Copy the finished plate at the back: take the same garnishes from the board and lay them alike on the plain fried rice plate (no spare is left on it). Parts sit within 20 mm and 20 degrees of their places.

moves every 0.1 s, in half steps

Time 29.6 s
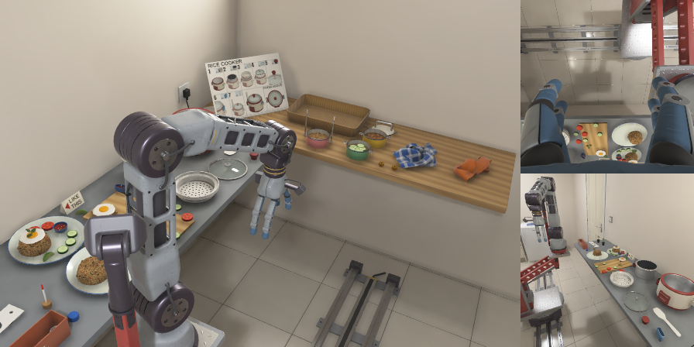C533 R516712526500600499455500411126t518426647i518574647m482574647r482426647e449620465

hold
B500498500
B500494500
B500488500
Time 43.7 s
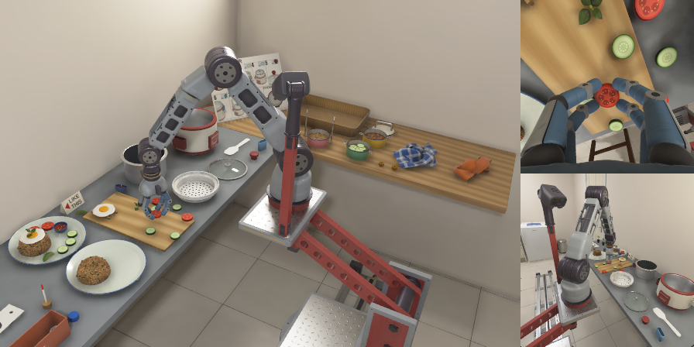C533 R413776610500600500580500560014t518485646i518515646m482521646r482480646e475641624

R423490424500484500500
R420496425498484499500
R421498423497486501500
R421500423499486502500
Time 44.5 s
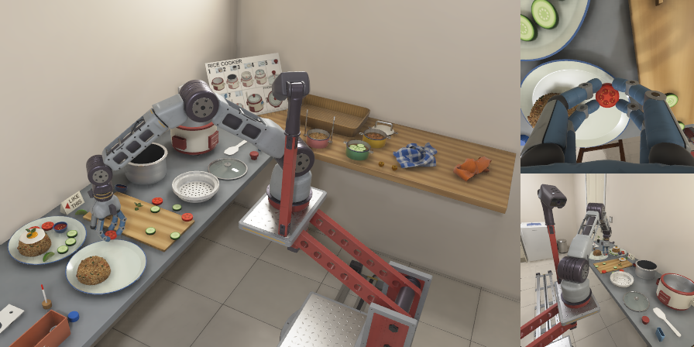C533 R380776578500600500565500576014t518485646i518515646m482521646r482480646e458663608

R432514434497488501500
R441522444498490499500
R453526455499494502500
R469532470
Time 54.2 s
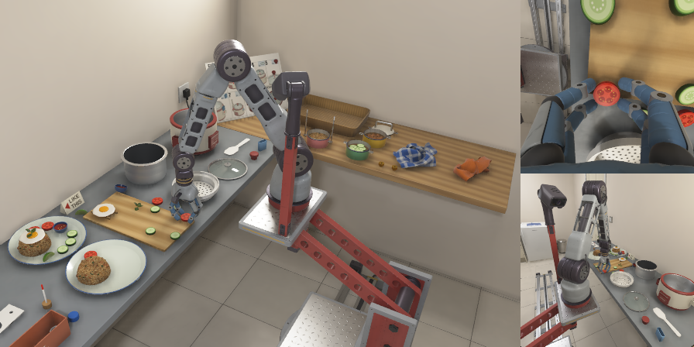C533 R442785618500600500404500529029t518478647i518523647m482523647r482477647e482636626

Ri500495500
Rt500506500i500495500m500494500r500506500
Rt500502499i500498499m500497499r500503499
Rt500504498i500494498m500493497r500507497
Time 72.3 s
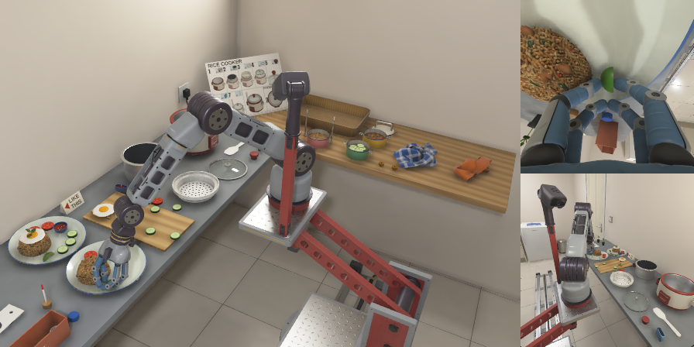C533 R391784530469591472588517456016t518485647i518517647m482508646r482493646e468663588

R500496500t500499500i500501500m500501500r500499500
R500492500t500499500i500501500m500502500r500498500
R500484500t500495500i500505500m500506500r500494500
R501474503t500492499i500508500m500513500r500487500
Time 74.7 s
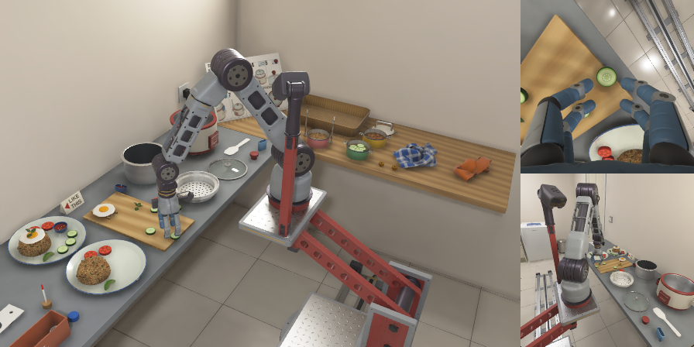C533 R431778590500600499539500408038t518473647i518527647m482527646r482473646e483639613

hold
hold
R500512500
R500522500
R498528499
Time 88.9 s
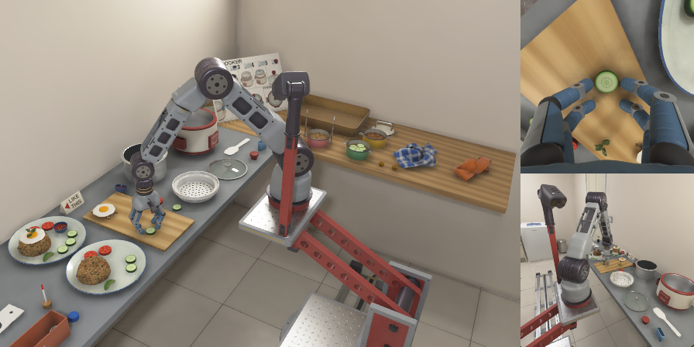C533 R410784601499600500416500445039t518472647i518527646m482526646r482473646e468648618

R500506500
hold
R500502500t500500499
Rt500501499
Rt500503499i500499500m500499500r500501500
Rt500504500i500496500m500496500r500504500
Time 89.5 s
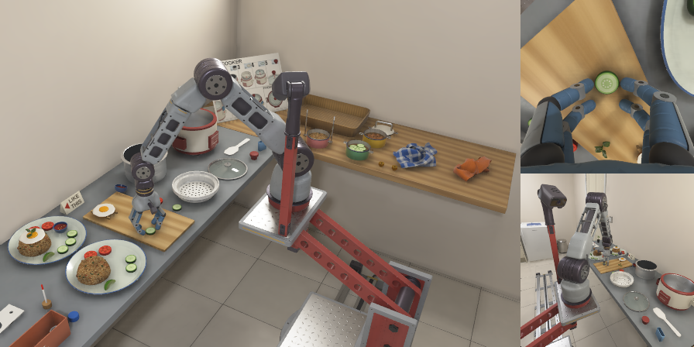C533 R410785601500600500416500445037t518474646i518527646m482526646r482473646e468649618

R500502500
Rt500504500i500496500m500496500
Rt500499500i500501500m500496500r500504500
Ri500501500m500496500
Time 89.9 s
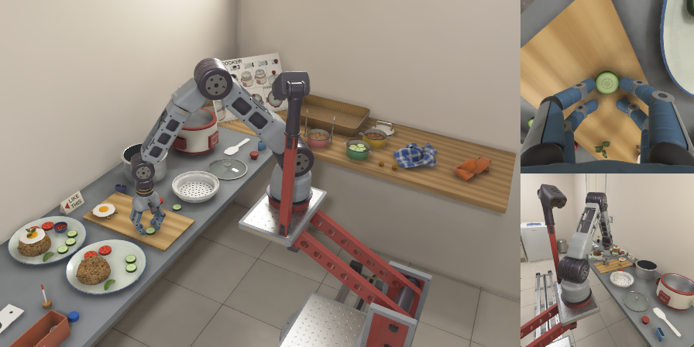C533 R410785601499600500416500445033t518476646i518525646m482521646r482478646e468649618

Rr500504500
Rt500502500i500497500r500502500
Rt500504499i500495499m500497499r500503499
hold
Ri500495499
R500502500r500501500
Rt500503500
R500498500
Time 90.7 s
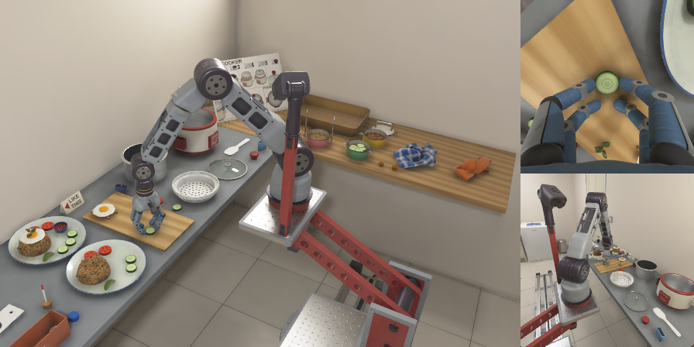C533 R410785601499600500416499445032t518477646i518524646m482517645r482482645e468649618

R500488500
R499478497
R497468480502504501500
R494464457506510502500
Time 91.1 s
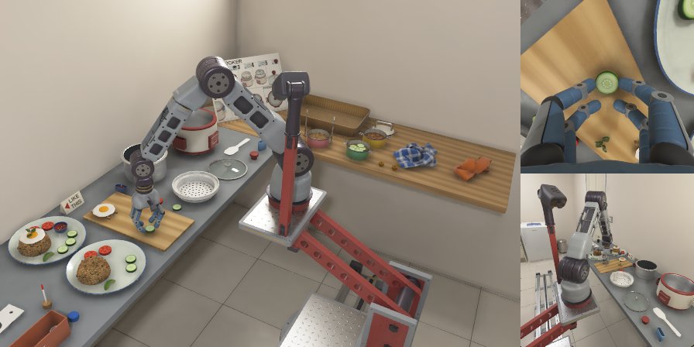C533 R410781600499600500416500446031t518477647i518524646m482517645r482482645e470647617

R491468427511520504500t500504499i500495499m500499500r500501500
R487478410515528506500
R485486399517532507500
R485492399519534507500
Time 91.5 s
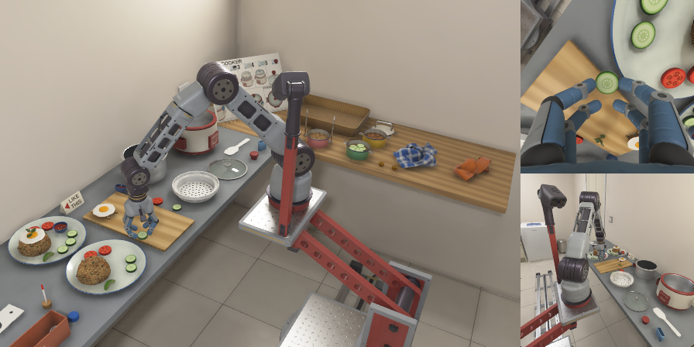C533 R407776582496599511407500462031t518477647i518524646m482516645r482483645e472649606

R483498398519534507500
R483502398519532506500
R485506399518532503500
R485510403518532503500
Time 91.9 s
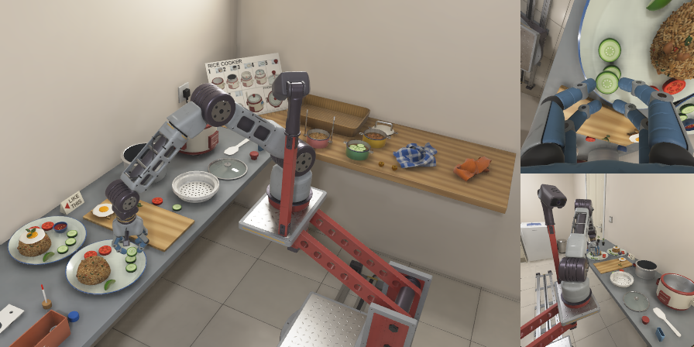C533 R404776561497597526401500485031t518477647i518524646m482516645r482483645e469660590

R485516414514526502500
R488520428511518500500
R492528451506510500500
R496532473502504501500
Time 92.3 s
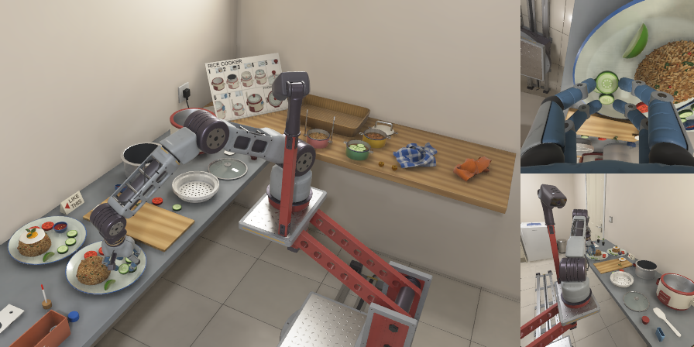C533 R401779547500594534400500499031t518477647i518524646m482516645r482483645e466676578

R497530490
R499522497
R500512500
hold
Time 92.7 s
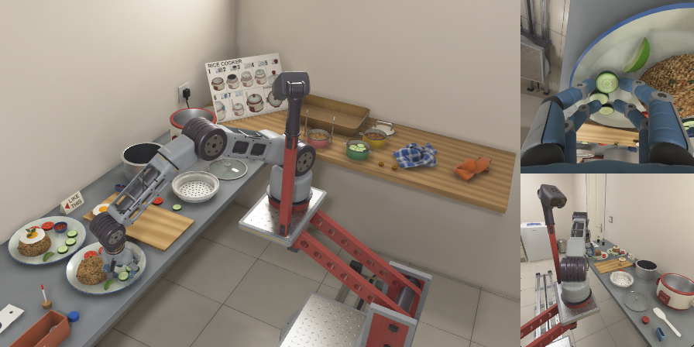C533 R401785545500594534400500500031t518477647i518524646m482516645r482483645e464679577

hold
Rt500503499i500496499
R500502500t500501500i500499500
Rt500499500i500501500
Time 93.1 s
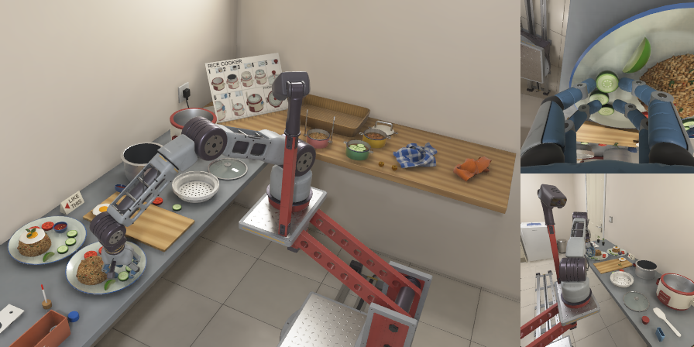C533 R401785545500594534400500500031t518477647i518524646m482516645r482483645e464679577

R500498500m500501500r500499500
R500488500t500499500i500501500m500502500r500498500
R500476500t500499500i500501500
R499458508t500497500i500503500m500504500r500496500
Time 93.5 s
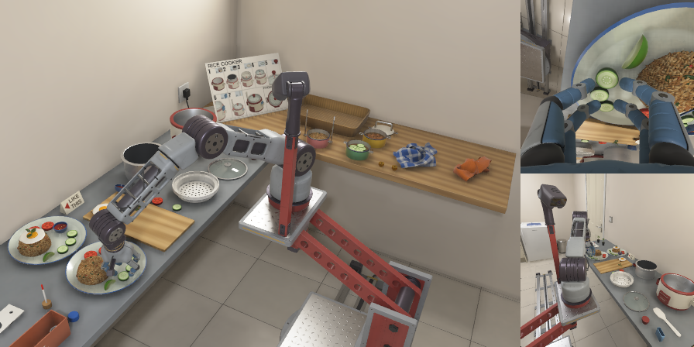C533 R401782545500594534400500500034t518475647i518526646m482517645r482481645e465678577

R495448522500502500500t500493500i500507500m500510501r500490501
R488462558498504499500t500491500i500510500m500514501r500487501
R478486592496506500500m500513501r500488501
R474498612494510500500i500504500
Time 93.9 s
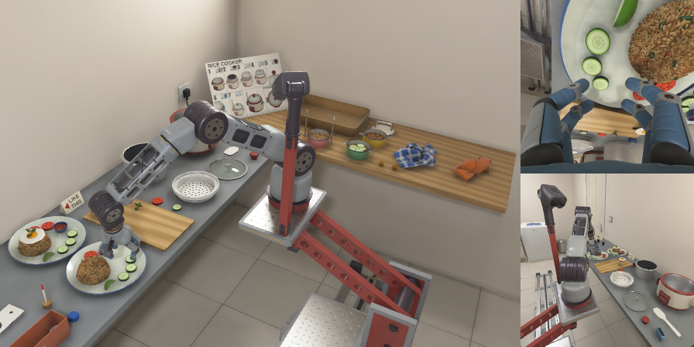C533 R398775559501595532400500504052t518466647i518535646m482531646r482469646e465670585

R474500612491512501500i500501500
R473500614491514501500i500499500m500502500r500498500
R473500614490514503500
R474500612488514502500
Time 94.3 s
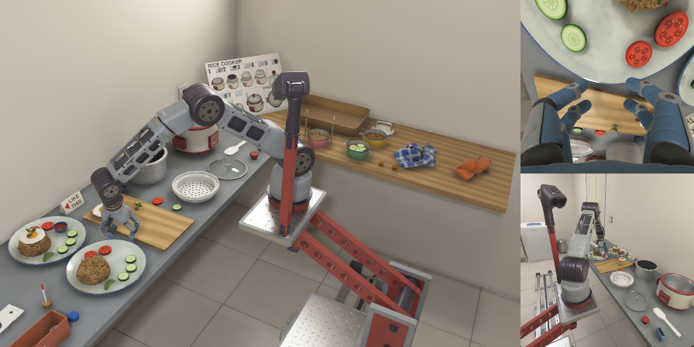C533 R392775583503597525401500514053t518466647i518535646m482534646r482466646e462662600

R476498613488514502500
R474498612490514503500
R474500612490514503500
R474500612490514503500
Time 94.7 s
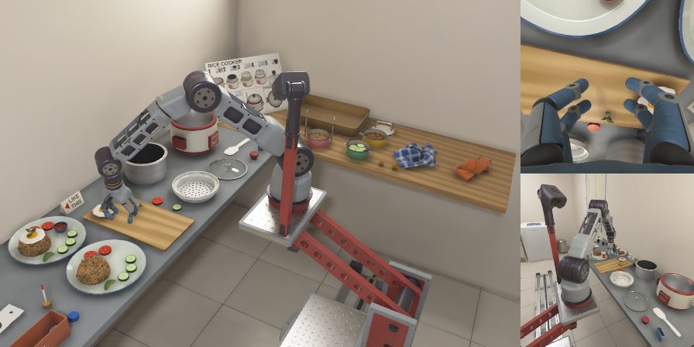C533 R387775606504599516403500524053t518466647i518534646m482534646r482466646e459658614

R474500612490514503500
R474500612490514503500
R473500614490514504500
R476500613490514504500
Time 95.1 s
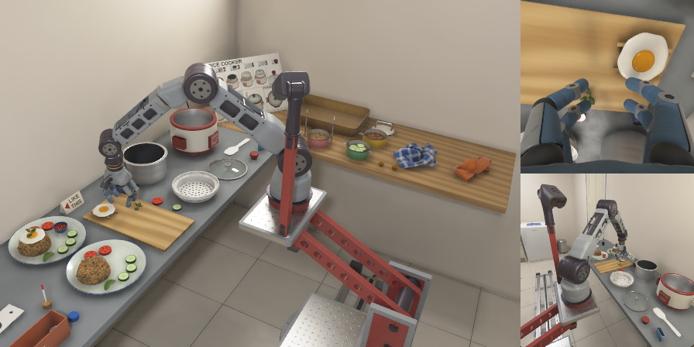C533 R381775630503600508406500534053t518466647i518534646m482534646r482466646e457657629

R476500613490514504500
R474500612490514503500
R475500611492512503500
R477500601494510504500
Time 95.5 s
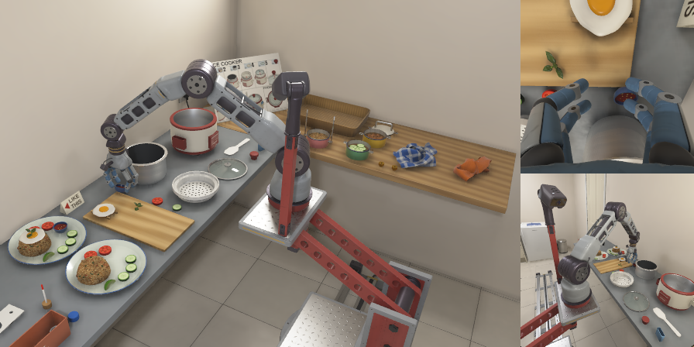C533 R376775653501600501410500543053t518466647i518534646m482534646r482466646e455660644

R479502589497506503500
R485506563
R492506540
R495504517
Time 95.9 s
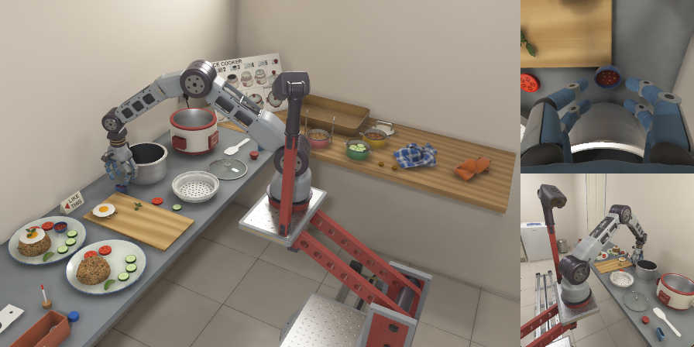C533 R373776665500600500410500544053t518466647i518534646m482534646r482466646e453663652

hold
R500500500
hold
R500502500
R500514500
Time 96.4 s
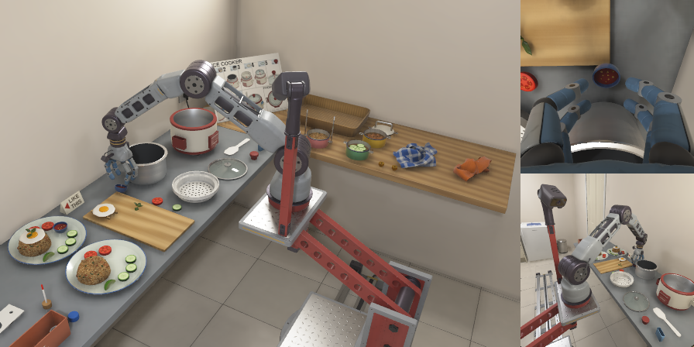C533 R373777666500600500410500544053t518466647i518534646m482534646r482466646e453664652

R502528501
R502536501
R500534500
R500528500
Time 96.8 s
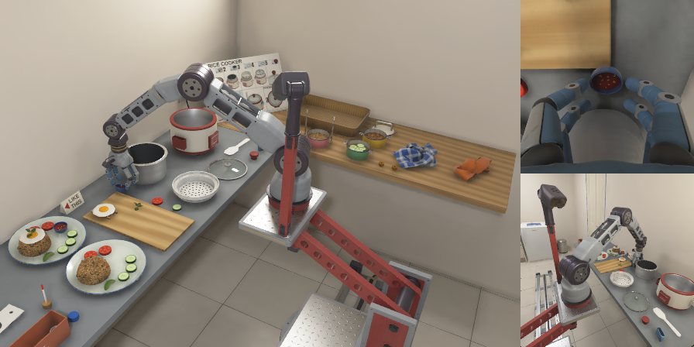C533 R373784666500600500410500544053t518466647i518534646m482534646r482466646e451667652

R501518498
hold
R500502500
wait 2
Rt500502500i500498500m500499500r500502500
Rt500505500i500495500m500495500r500505500
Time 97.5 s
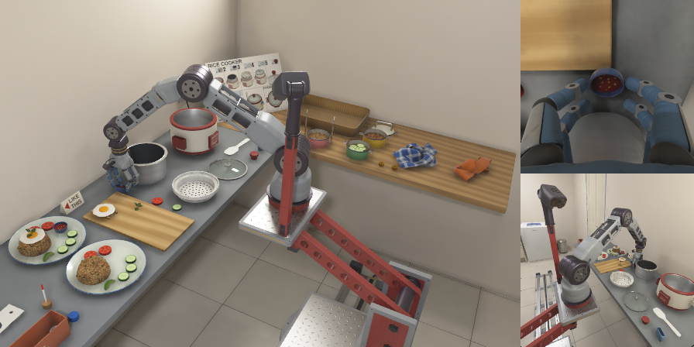C533 R374785666500600500410500544052t518466647i518534646m482534646r482466646e450668652

Rt500505500
Rt500505500i500495500m500495500r500505500
Rt500500499i500501500m500495500r500505500
Rt500499500i500501500m500495500r500505500
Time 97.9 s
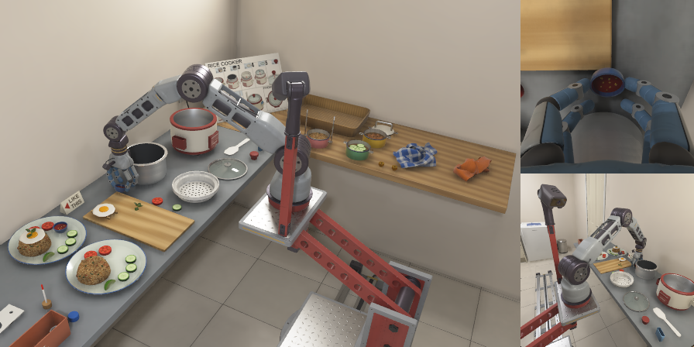C533 R374785666500600500410500544046t518470647i518532647m482528646r482472646e450668652

Rt500504499i500495499m500497499r500503499
Rt500508499i500489498m500494498r500507498
Rt500509498i500488498m500493498r500507498
Rt500509498i500488497r500506498
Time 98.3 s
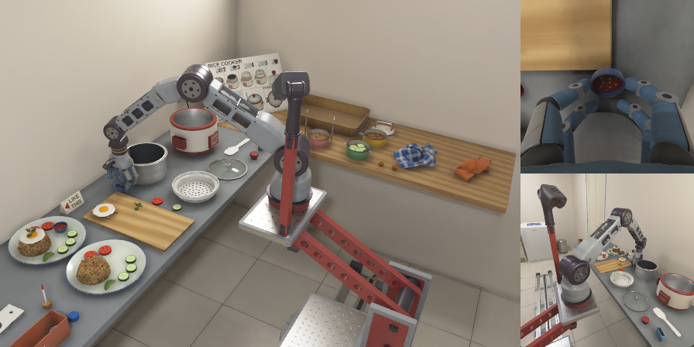C533 R374785666500600500410500544044t518471647i518531647m482522645r482479645e450668652

Rm500496499r500504499
hold
Ri500488498r500501500
R500498500
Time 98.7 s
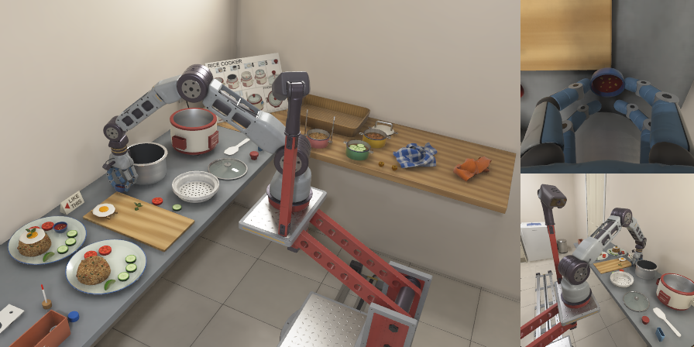C533 R374785666500600500410500544044t518471647i518531646m482518644r482483644e450668652

R500488500
R501476496
R504464480500498500500
R507458455503494499500
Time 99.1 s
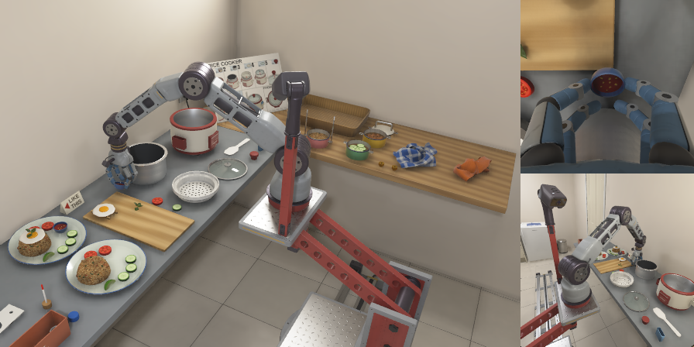C533 R374780663500600500410500543044t518471646i518531647m482518644r482482644e452665651

R512464427505486498500
R514472406510478496500
R517484395513472494500
R517490388513468494500
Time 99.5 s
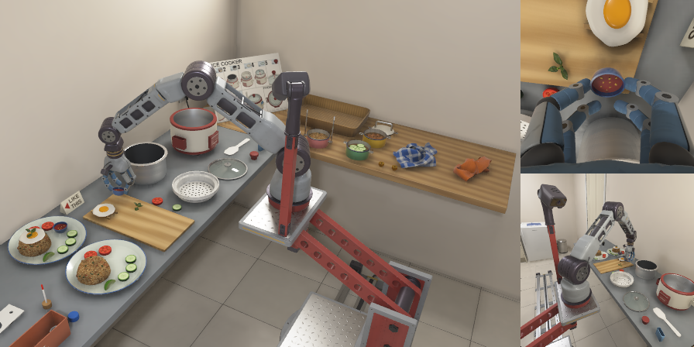C533 R377775646502600507405500530044t518471646i518531647m482518644r482482644e455660640

R520496387514466497500
R520498387514466497500
R520498387514468497500
R518502386513468499500
